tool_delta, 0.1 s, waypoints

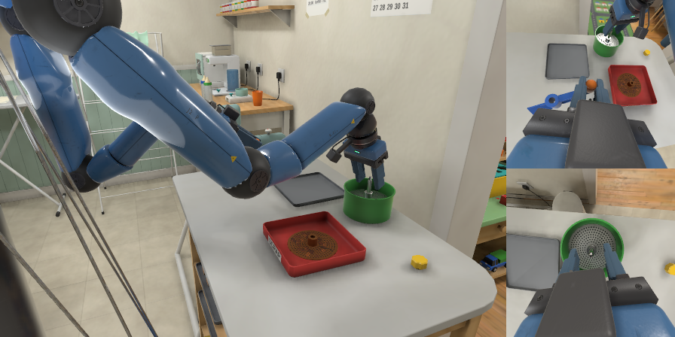R 295 376 804, 30 93 21, 58 0 -82, 48. L -2 281 837, 80 59 10, 12 1 -99, 19. Base. Camera 476, -1 39 92, 100 2 0

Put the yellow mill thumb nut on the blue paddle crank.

R507507465500500499500 L530522538501500499481 B500499500
